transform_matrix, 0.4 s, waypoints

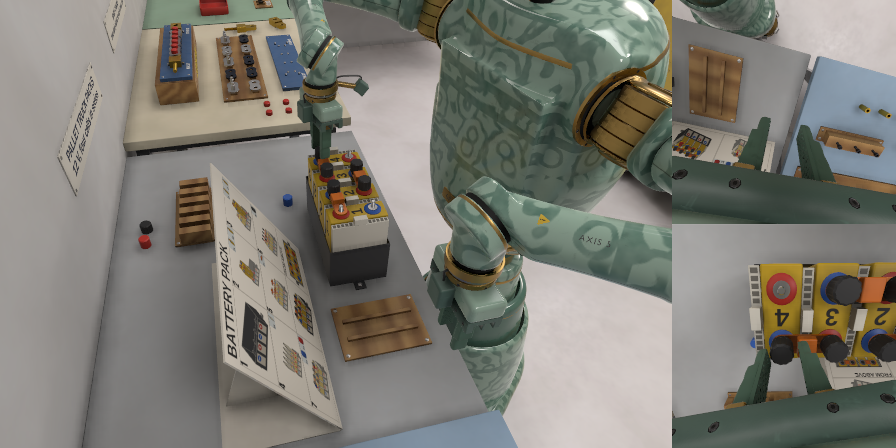R 353 -211 202, 1 1 -100, -4 100 1, 33. L 364 301 216, 0 0 -100, 17 99 0, 32. Base. Camera 675 588 772, -30 -67 -68, -91 40 1
right matrix: -0.999 -0.043 0.014 0.353 -0.043 0.999 0.006 -0.211 -0.014 0.005 -1.000 0.202; gripper: 0.033
left matrix: -0.986 0.168 0.004 0.364 0.168 0.986 0.000 0.301 -0.004 0.000 -1.000 0.216; gripper: 0.032
base: 0.000 0.000 0.000

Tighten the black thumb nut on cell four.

right matrix: -1.000 -0.021 0.011 0.352 -0.021 1.000 0.005 -0.211 -0.011 0.005 -1.000 0.202; gripper: 0.000
